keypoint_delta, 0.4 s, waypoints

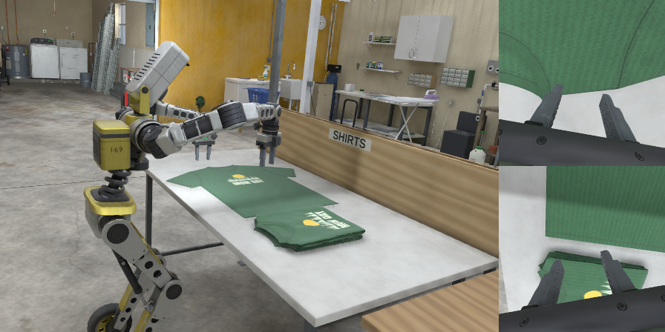R 106 451 1680, 0 100 0, 62 0 78, 52. L -200 591 2201, 0 100 0, -86 0 -51, 52. Base. Camera 1465, 2 27 96, 100 -8 0

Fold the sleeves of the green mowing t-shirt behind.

R508577490488501511510501490 L500516500500501500500501500 B500500500
